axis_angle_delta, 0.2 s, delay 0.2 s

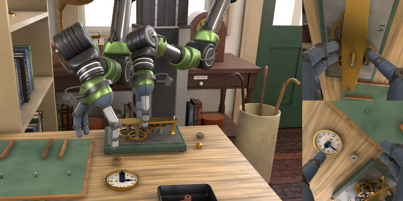R 552 -431 103, 0 0 -100, -85 -53 0, 94, tips 0 -56 146, 12 55 147, -12 55 147. L 420 -266 81, -3 1 -100, 97 -23 -3, 48, tips 0 33 146, 12 -32 146, -12 -32 147. Base. Camera 1266 -558 441, -89 33 -32, 34 94 2

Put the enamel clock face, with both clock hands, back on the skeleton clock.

right position: 0.1 0.1 0.1; gripper: 9.4; thumb: 0.0 0.0 0.0; index: 0.0 0.0 0.0; middle: 0.0 0.0 0.0
left position: -0.1 0.3 2.1; rotation: 0.80 0.58 0.16 0.1; gripper: 5.2; thumb: 0.0 0.2 0.0; index: 0.0 -0.2 0.0; middle: 0.0 -0.2 0.0
base: 0.0 0.0 0.0
